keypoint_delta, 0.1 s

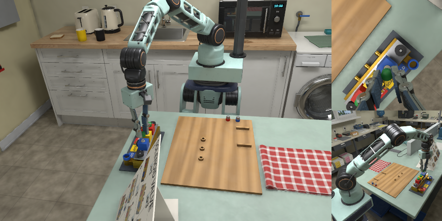R -118 573 821, 0 100 0, -72 0 -70, 20. Base. Camera 709, -3 51 86, 100 5 0

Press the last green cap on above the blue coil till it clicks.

R501502500483500486512499514 B500500500
